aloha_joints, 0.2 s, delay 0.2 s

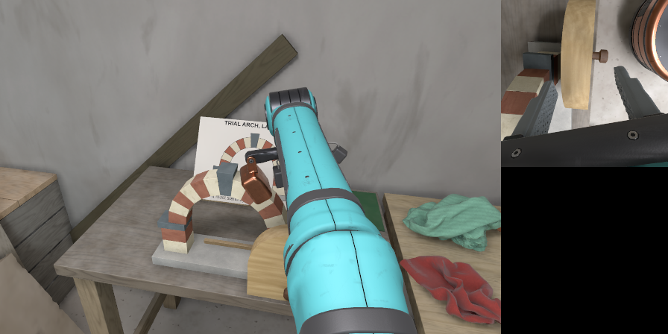R joints 4 -8 96 -10 90 -95, 579 -71 275, 1 -17 -98, -100 -2 -1, 64. Base. Camera 4 84 696, 88 -7 -48, -7 -100 2
[0.062, -0.131, 1.672, -0.174, 1.574, -1.658, 0.58, 0.000, 0.000, 0.000]

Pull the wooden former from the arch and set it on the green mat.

[0.135, -0.099, 1.698, -0.001, 1.540, -1.453, 0.58, 0.000, 0.000, 0.000]
